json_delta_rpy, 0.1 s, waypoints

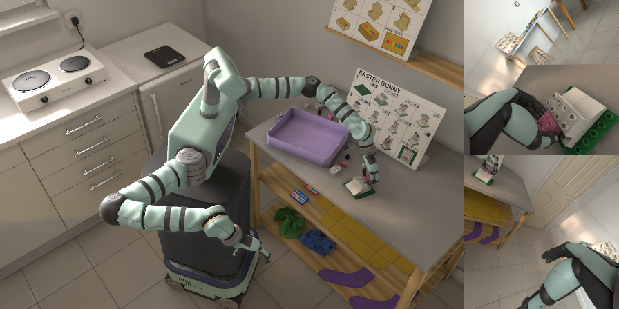R 378 -420 212, 0 0 -100, 99 17 0, 81, tips 13 -10 103, 18 89 104, 3 90 105. L 675 176 48, 3 3 -100, -66 75 0, 27, tips 13 -18 104, 18 -57 105, 3 -57 105. Base. Camera 611 -1044 1298, -29 66 -70, 93 36 -5

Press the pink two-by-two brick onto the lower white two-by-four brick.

{"right": {"position": {"x": 0.6, "y": 0.5, "z": 0.1}, "rotation": {"roll": -0.4, "pitch": -0.5, "yaw": 0.4}, "thumb": {"thumb_x": -0.1, "thumb_y": 0.1, "thumb_z": 0.0}, "index": {"index_x": 0.0, "index_y": -0.2, "index_z": 0.1}, "middle": {"middle_x": 0.0, "middle_y": -0.1, "middle_z": 0.1}}, "left": {"position": {"x": -0.4, "y": 0.1, "z": -1.4}, "grip": 0.15, "thumb": {"thumb_x": 1.0, "thumb_y": -11.1, "thumb_z": -2.1}, "index": {"index_x": -0.3, "index_y": 6.5, "index_z": -1.7}, "middle": {"middle_x": 0.2, "middle_y": 4.3, "middle_z": -1.2}}, "base": {"forward": 0.3, "left": -0.1, "turn_left": 0.0}}
